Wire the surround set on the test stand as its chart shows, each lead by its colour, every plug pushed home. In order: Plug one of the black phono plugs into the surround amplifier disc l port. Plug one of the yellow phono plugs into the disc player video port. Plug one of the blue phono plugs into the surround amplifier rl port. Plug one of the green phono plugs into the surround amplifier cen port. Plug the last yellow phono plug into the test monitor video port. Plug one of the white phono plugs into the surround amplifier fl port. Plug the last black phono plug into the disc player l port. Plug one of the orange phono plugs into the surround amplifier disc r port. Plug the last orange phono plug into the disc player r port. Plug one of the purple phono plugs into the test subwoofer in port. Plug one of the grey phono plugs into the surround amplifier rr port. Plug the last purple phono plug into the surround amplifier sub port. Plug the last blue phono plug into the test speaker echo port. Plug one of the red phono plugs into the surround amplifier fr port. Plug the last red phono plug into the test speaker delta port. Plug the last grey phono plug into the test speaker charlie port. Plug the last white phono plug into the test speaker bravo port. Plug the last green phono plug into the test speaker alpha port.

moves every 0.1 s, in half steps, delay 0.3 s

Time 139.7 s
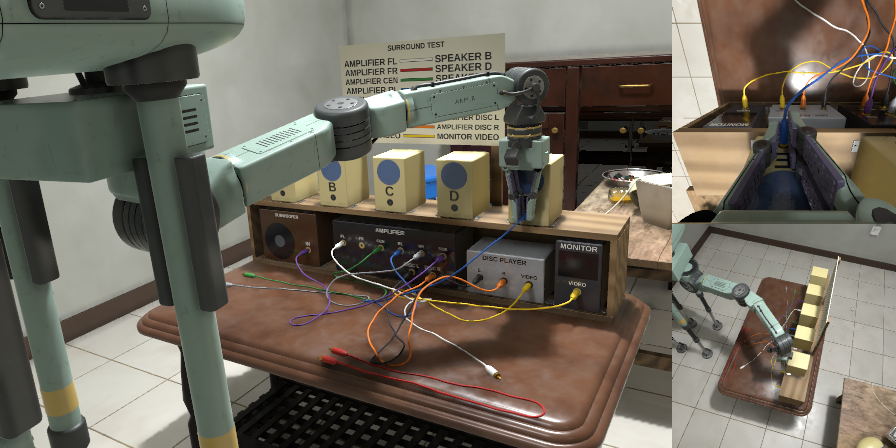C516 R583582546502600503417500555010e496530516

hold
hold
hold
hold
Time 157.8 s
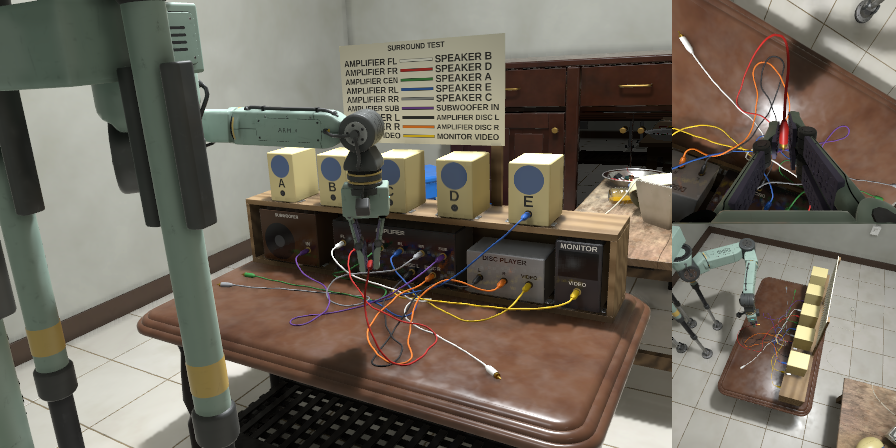C516 R506593525500600504401499515010e416526543

R590472580503534496500
R588472581504532498500e583484496
R588478581504526498500e588482492
R580486578504518498500e583490487
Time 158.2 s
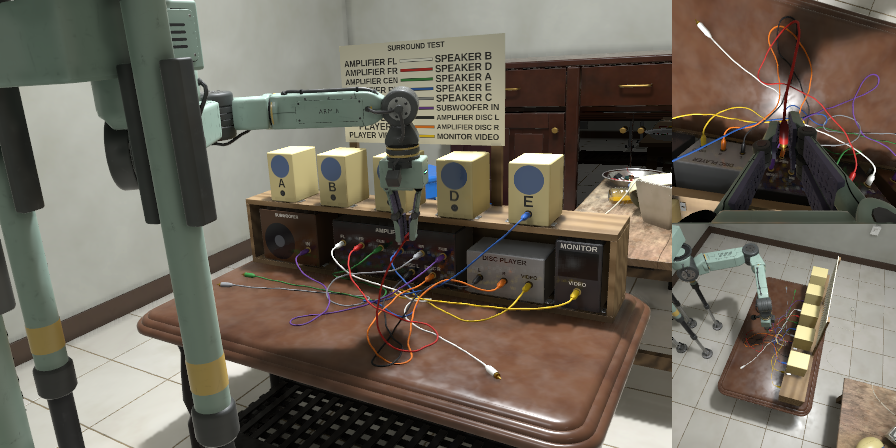C516 R526585542502600503408500539010e433523544

R557496563
R535498543504502498500
R516502523
R505504509502500499500
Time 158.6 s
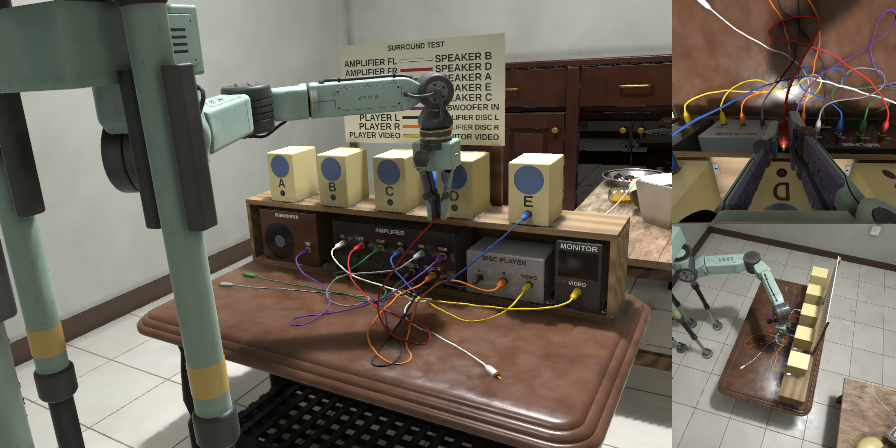C516 R544581559502600503416500554010e451521542

R499502503
hold
hold
hold
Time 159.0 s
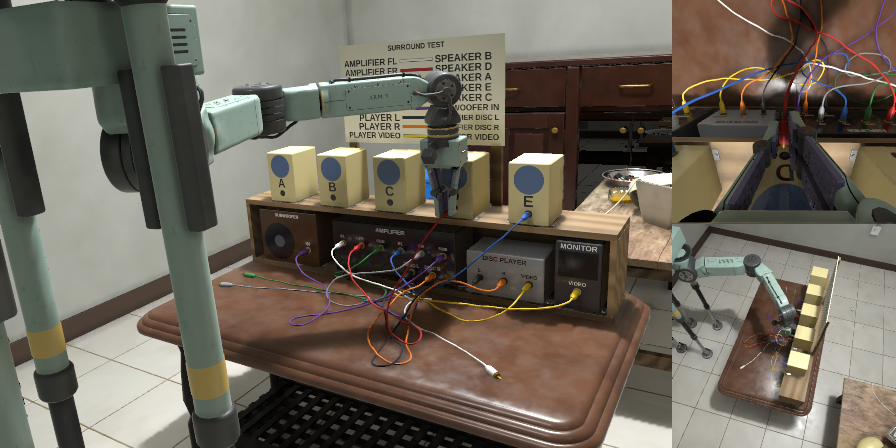C516 R547581563503600504416500555010e457522541

hold
R501500502
R501500506
R503500510
R505500511
R507500510
R507498510
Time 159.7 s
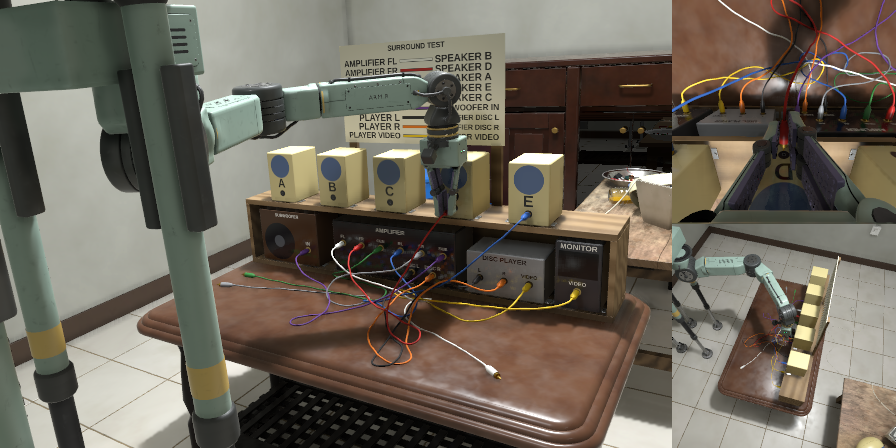C516 R547581564503600505416500555010e457522541

R505498511
R506498512
R509498513
R509498513
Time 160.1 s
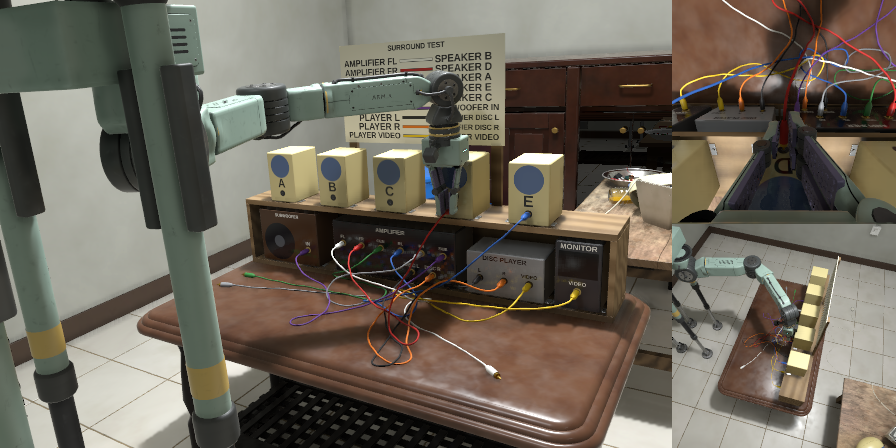C516 R548581566503600504416500555010e459522540

R507498514
R506498512
R506498512
R500502500500500500500
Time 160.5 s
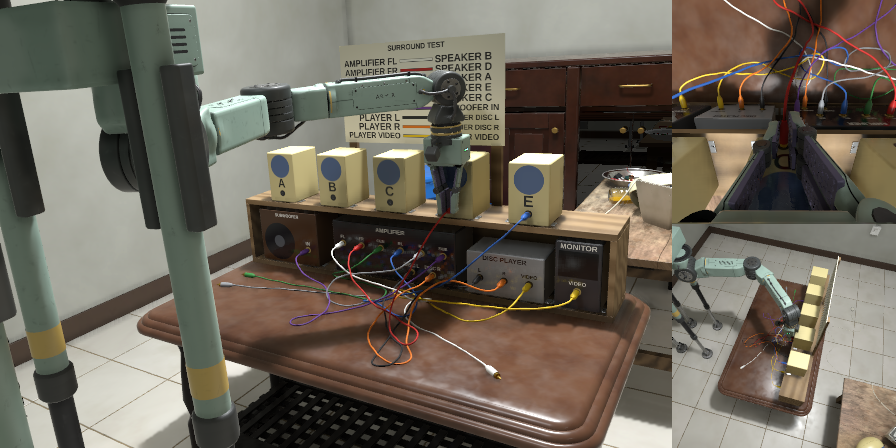C516 R549581567502600503416500555010e461522540

R500500500504500498500
hold
hold
hold
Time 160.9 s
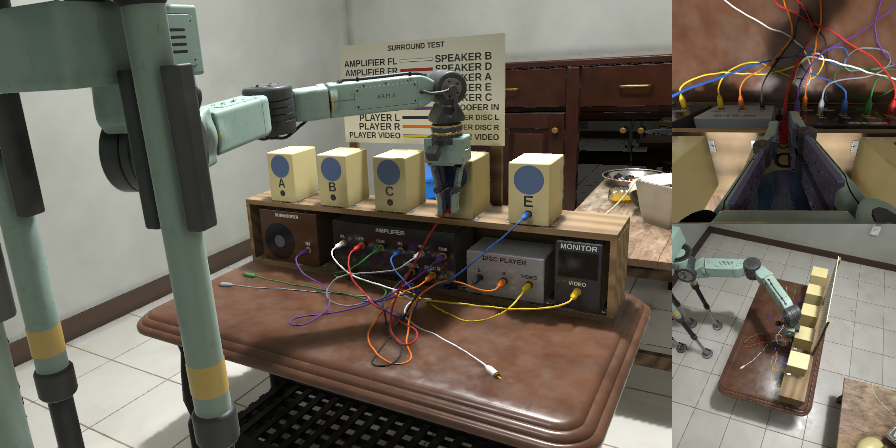C516 R549581567502600503416500555010e462522540

hold
R501498502499500498512
R499498503501500497500
hold
hold
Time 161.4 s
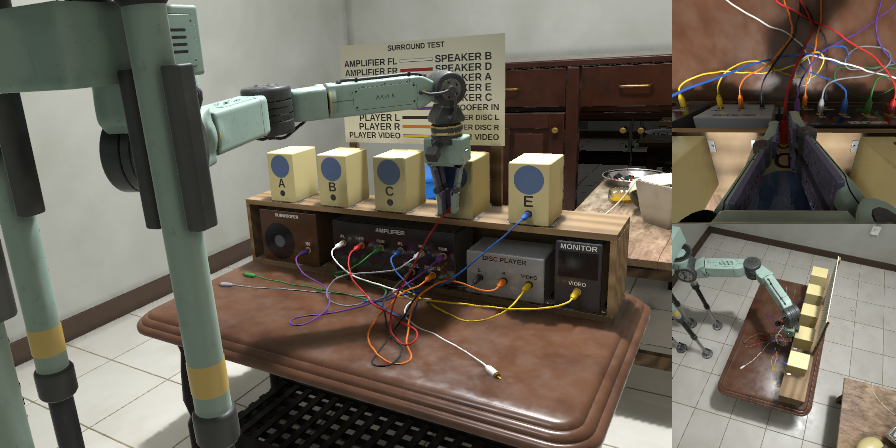C516 R549581567502600504416500555010e461522540

hold
R495492494
R486480489499500503500
R460476491
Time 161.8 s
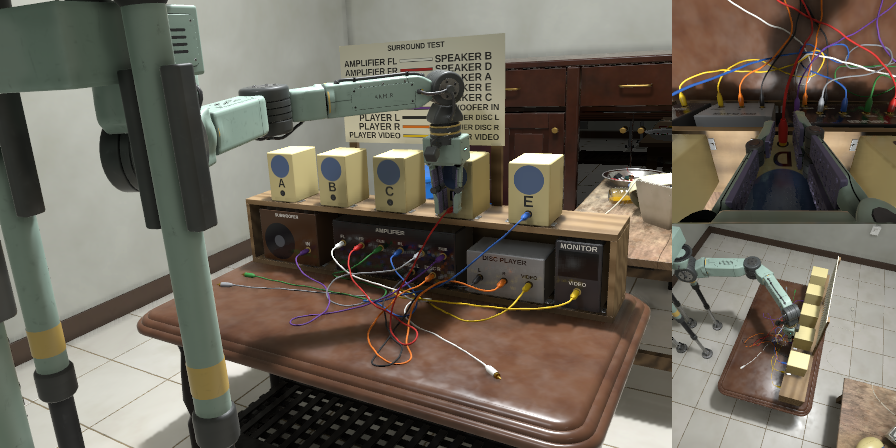C516 R549581568503600504416500555023e460522540

R427482497500498500500
R400488510500488500500e399488517
R388494523498476501500e394488511
R386500531498464501500e400498506
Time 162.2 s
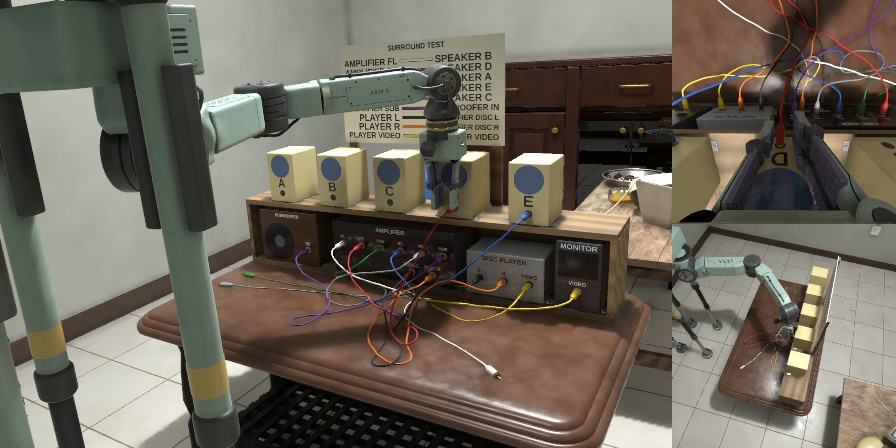C516 R545578566502600504416499555023e456521541

R390506531498456501500e408502499
R392510534498452501500e412504495
R391510537498450501500e415506491
R397514536498450501500e421504486
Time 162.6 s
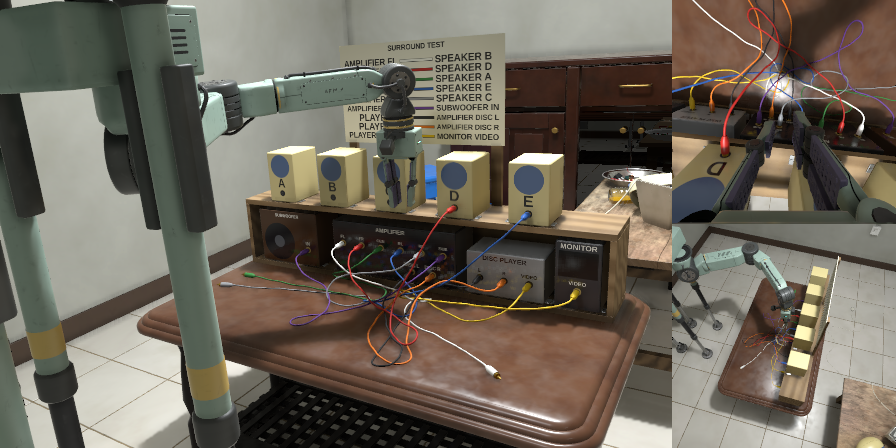C516 R522576570502600505408500540023e433519544

R400520537498450501500e427508483
R398524538498450501500e430514481
R396524539500450500500e434508480
R399530540500450500500e440512479
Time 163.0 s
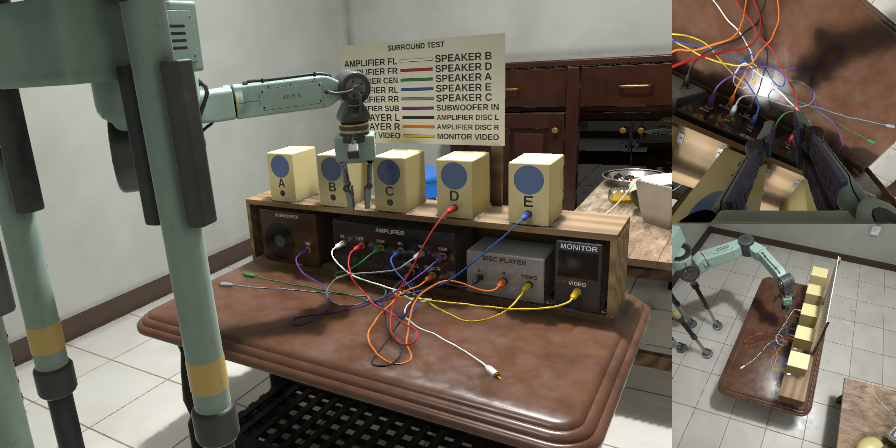C516 R501578577501600505400500509023e414520542

R399530540500450500500e447514480
R403534538498452501500e451516478
R403538538500452500500
R402540541501450502500
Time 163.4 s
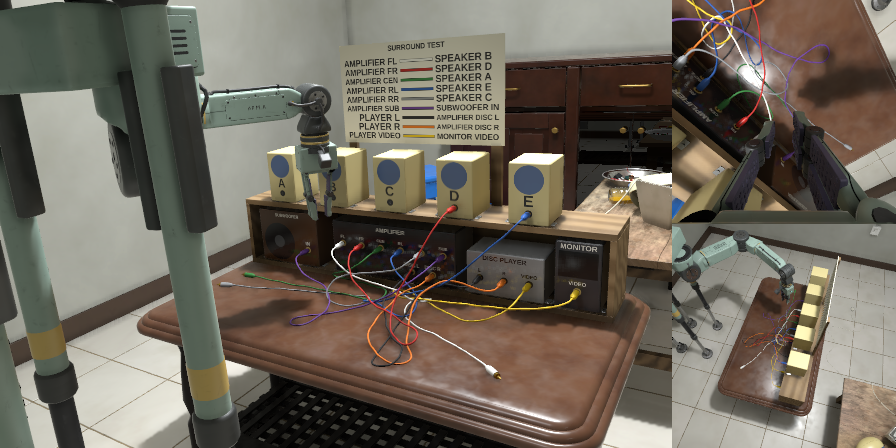C516 R476584587499600504406500466023e399523538

R405540539501452502500e469516482
R405542539500452500500e470516481
R404544537500452500500e477524485
R407548538500454500500e482524487
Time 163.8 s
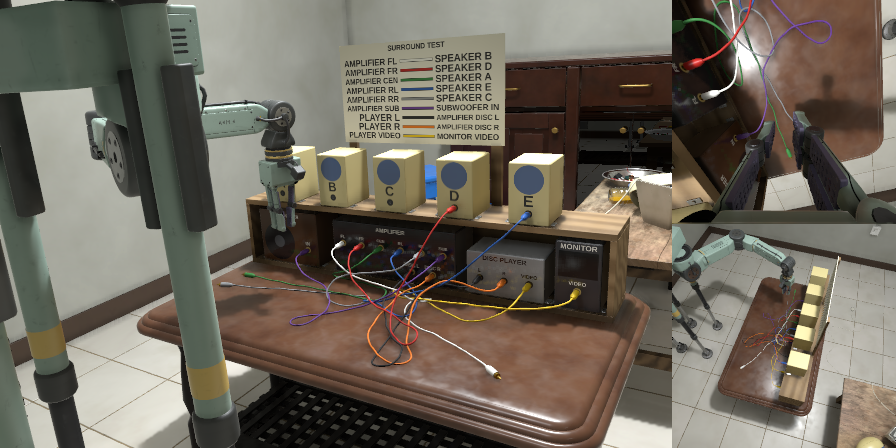C516 R455593595498600503425500434023e389528533

R407552538501456502500e487528488
R406556536501466502500e489526488
R412558533503478501500
R434552524503490501500
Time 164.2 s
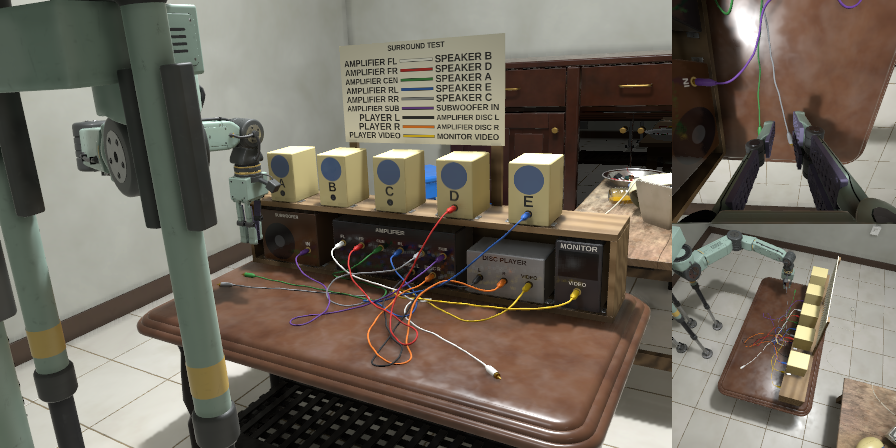C516 R434602604497600501454500411023e384532529

R459544516
R482524509
R495508503
R500502500500500500500
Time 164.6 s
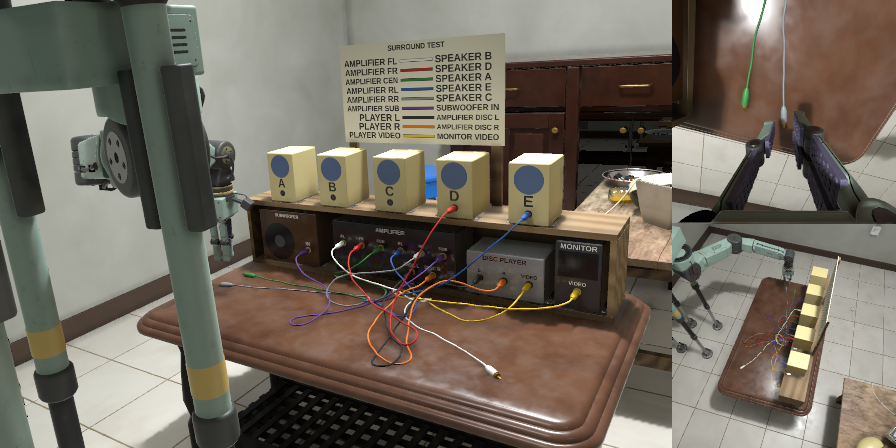C516 R415615611497600501472500404023e383539528

hold
hold
R507516496500498500500
R512534494500496500500
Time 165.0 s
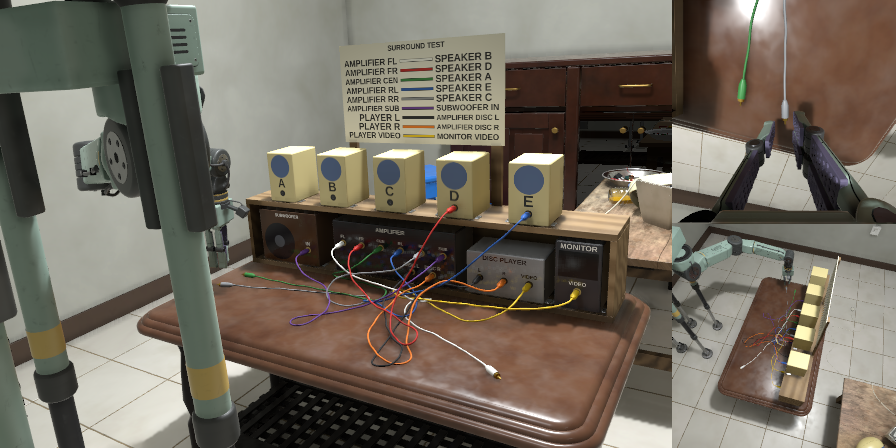C516 R413618612497600501471500404023e384541528

R515546495500494500500
R510546497e510516502
R505542497
R502530499
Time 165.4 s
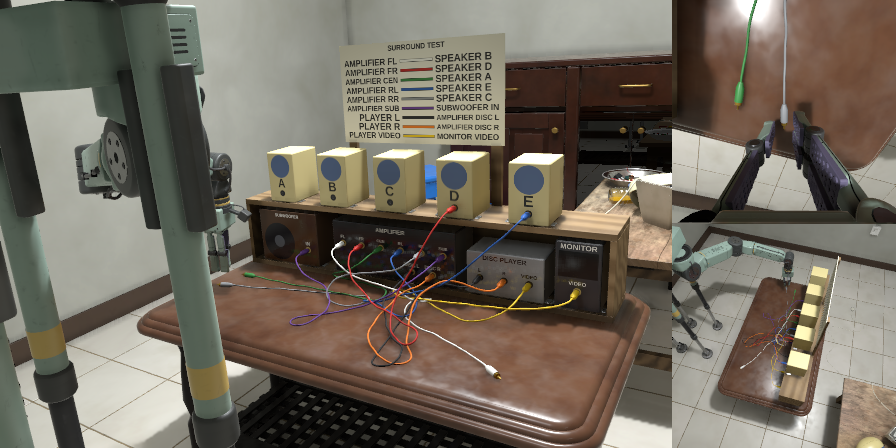C516 R414622611497600501473500404023e384543528

R500518500
R498510501
R500506500
hold
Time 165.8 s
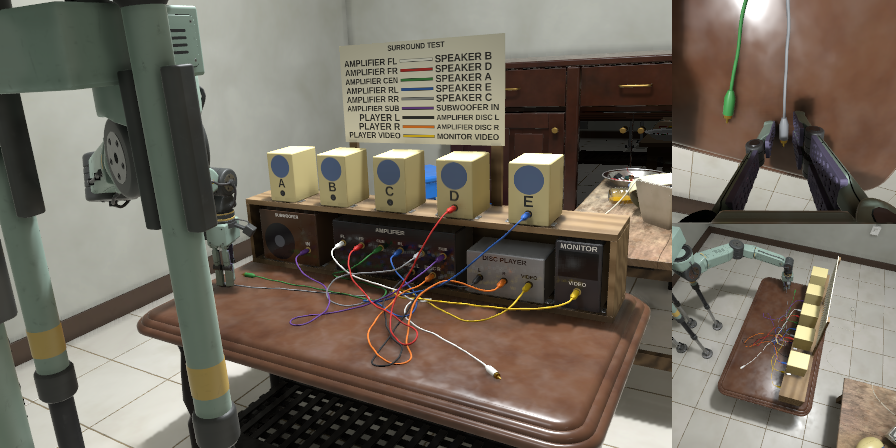C516 R416631611497600501475500403023e387546528

hold
hold
R500498500500500500477
hold
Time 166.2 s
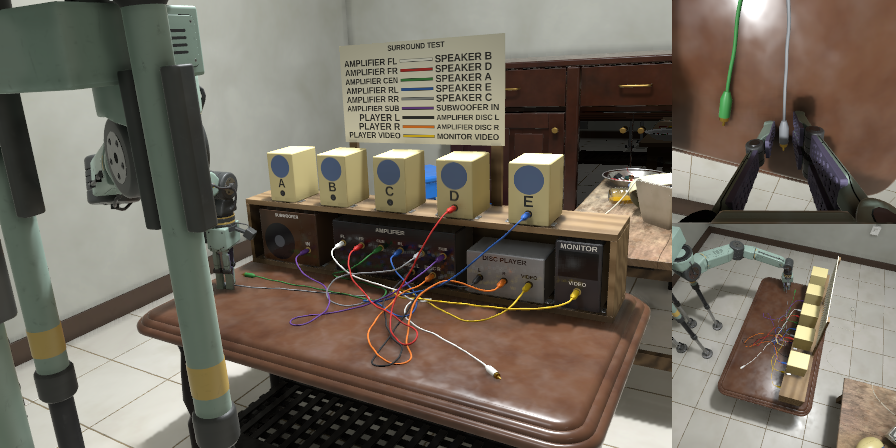C516 R416632611497600501475500403023e387547528

hold
hold
hold
hold
R500492500
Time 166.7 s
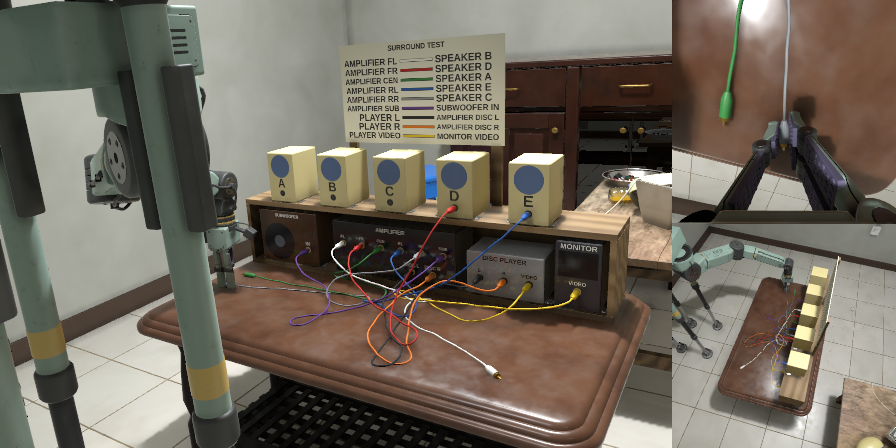C516 R416632611497600501475500403011e387547528

R500474500
R504448498500502500500
R510422497500506500500
R529410490500516500500e486452503
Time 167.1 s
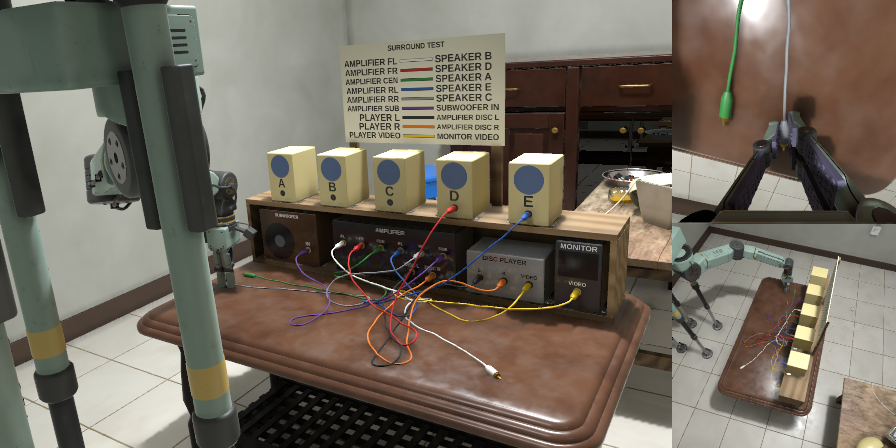C516 R416632611497600501475500403010e387547528

R554414479498534501500e494450505
R576428473498548501500e502458508
R584448471498554501500e510470511
R589458468500558500500e513476512
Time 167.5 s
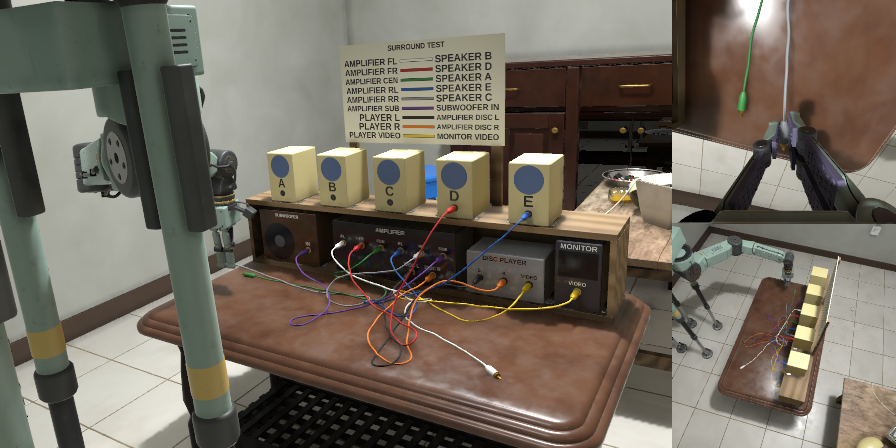C516 R419616610497600502469501405010e383540528

R595462466499560498500e518482513
R593466467499558498500e524484517
R594470468500558500500e530484519
R594470468500558500500e535486520
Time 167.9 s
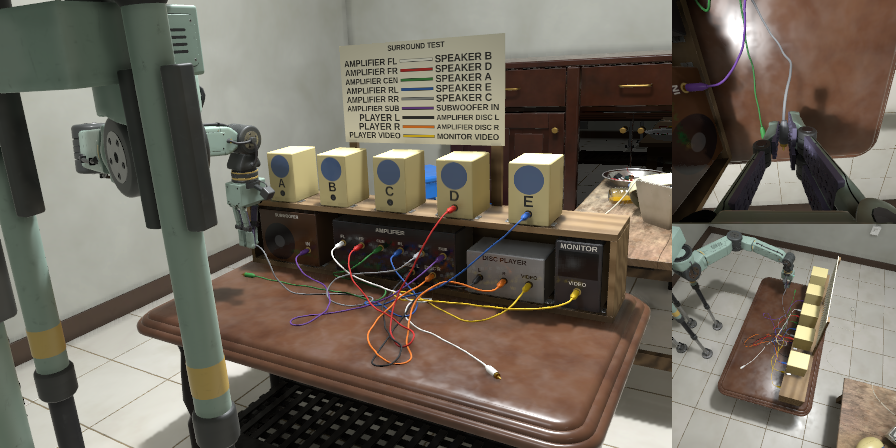C516 R437603603496600503434500425010e384532529

R592472469500556500500e540486522
R590472470500558500500e539486520
R590472470500558500500e547486523
R595470470499558498500e552488523
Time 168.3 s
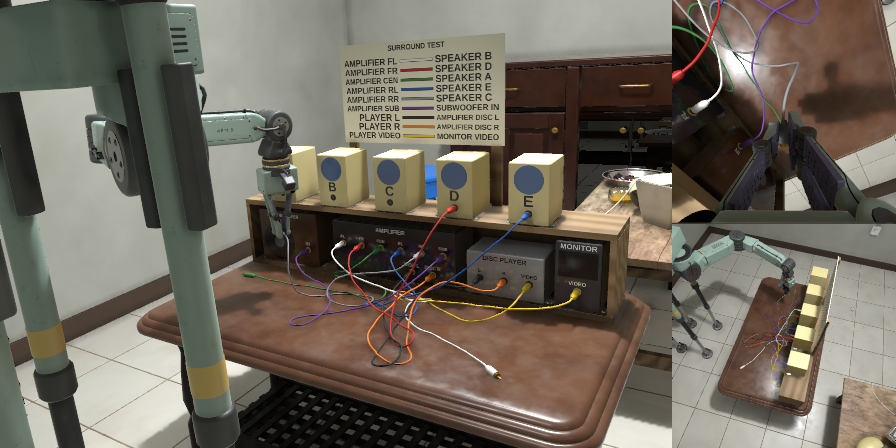C516 R455597597498600505410500456010e391528533

R595470470499558498500e556488521
R592474474500558500500e556488519
R593472475500558500500e563486518
R597474480502550499500e572490518
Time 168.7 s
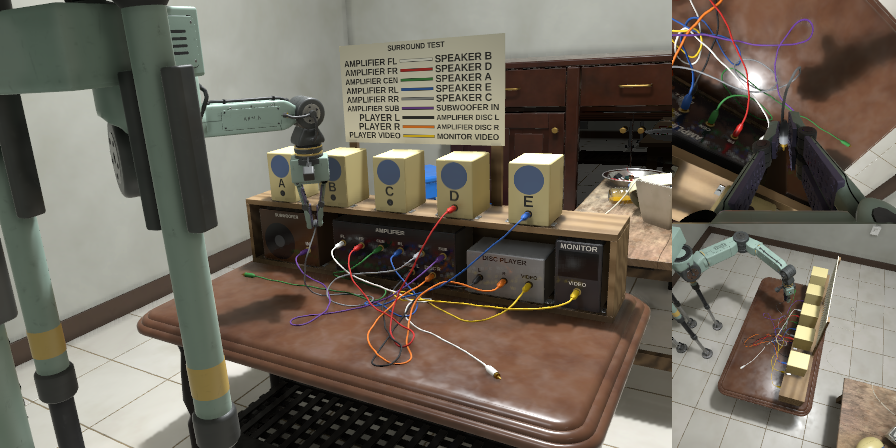C516 R478589589500600505400500505010e401525538

R606478484502538499500e584492516
R591484499500522500500
R560496517500510500500
R533498521
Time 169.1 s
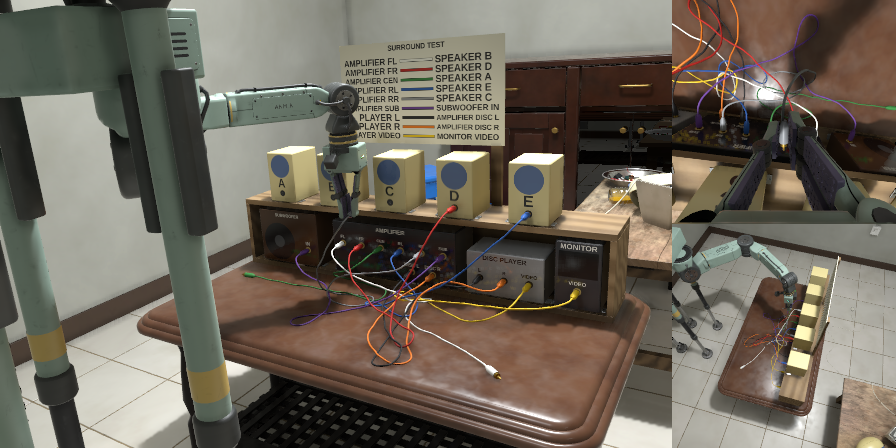C516 R499584583502600505411500546010e415523542

hold
hold
hold
hold
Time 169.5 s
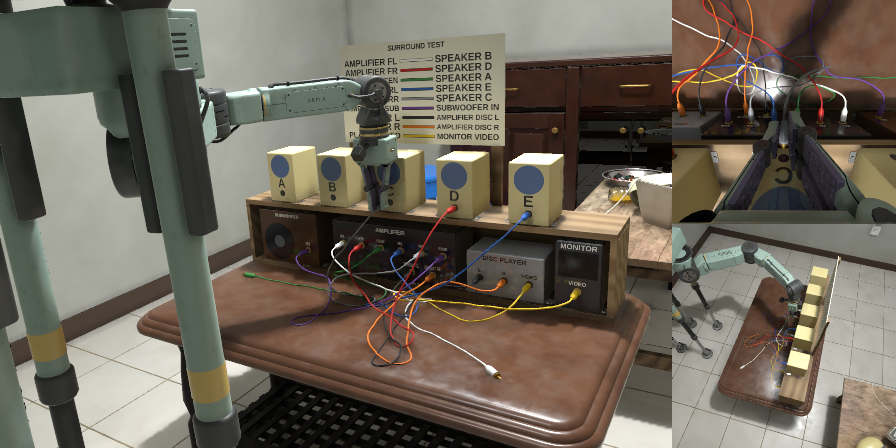C516 R513582585502600504417500555010e430522544

hold
R502500504
R502500508
R503500510
R503500510
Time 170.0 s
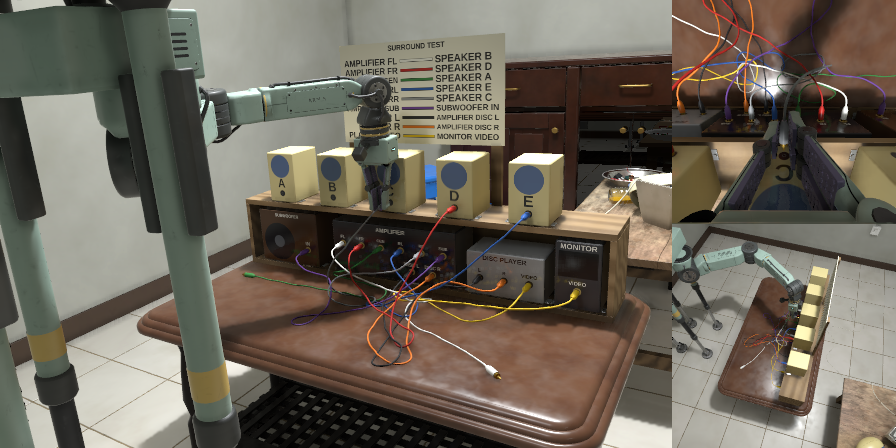C516 R513582585503600504416500555010e430522544

R505500509
R507500510
R507498510
R506498512
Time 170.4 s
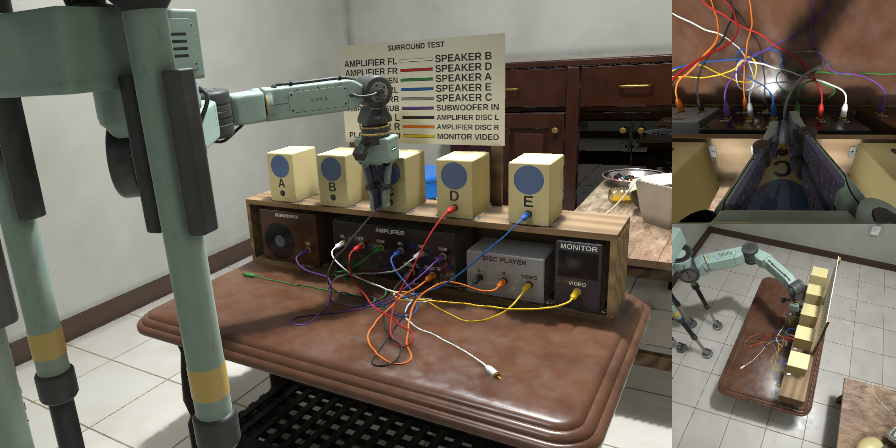C516 R514582587503600504416500555010e432522544

R507498514
R507500514
R507500514
R505500511
